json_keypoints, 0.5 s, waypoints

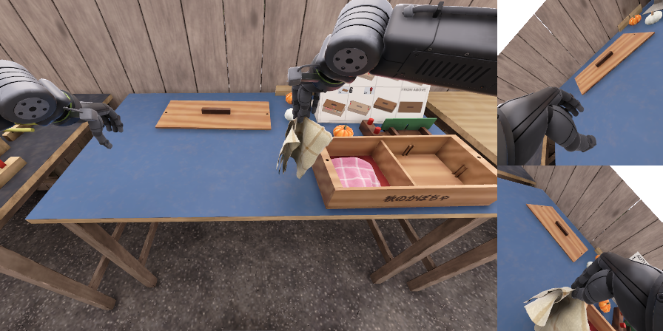R 532 -110 230, 0 0 -100, 98 19 0, 0, tips 10 32 105, 17 41 105, 2 41 106, -11 38 102, -23 40 92. L 535 335 172, 8 -1 -100, -100 -1 -8, 44, tips 13 -11 105, 18 -67 105, 3 -68 105, -11 -68 102, -24 -70 92. Base. Head 0 46. Camera 134 1 482, 69 0 -72, 0 -100 0
{"right": {"points": [531.6, -110.2, 350.4, 522.2, -111.8, 230.4, 541.8, -108.0, 230.4], "thumb": [9.7, 31.8, 104.9], "index": [16.7, 40.6, 104.9], "middle": [2.5, 41.4, 106.0], "ring": [-10.7, 38.4, 102.1], "little": [-23.2, 39.7, 92.0]}, "left": {"points": [524.5, 335.5, 291.2, 502.6, 334.6, 168.9, 566.7, 335.0, 174.4], "thumb": [12.7, -10.9, 104.5], "index": [17.5, -67.3, 105.4], "middle": [3.0, -68.1, 105.2], "ring": [-10.7, -68.0, 102.0], "little": [-23.6, -69.9, 92.1]}, "base": [0.0, 0.0, 0.000], "head": [0.000, 0.800]}

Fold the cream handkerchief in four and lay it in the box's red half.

{"right": {"points": [520.1, -128.7, 352.7, 509.6, -128.9, 232.7, 529.6, -128.0, 232.6], "thumb": [14.4, 54.8, 95.4], "index": [16.3, 29.0, 100.0], "middle": [3.8, 34.3, 102.2], "ring": [-10.7, 38.2, 102.0], "little": [-23.2, 40.1, 92.0]}, "left": {"points": [524.5, 335.4, 291.2, 502.5, 334.5, 168.9, 566.8, 334.9, 174.4], "thumb": [12.8, -10.6, 104.5], "index": [17.4, -67.2, 105.4], "middle": [3.0, -67.8, 105.2], "ring": [-10.7, -68.1, 102.0], "little": [-23.5, -69.9, 92.1]}, "base": [-0.1, 0.2, 0.000]}
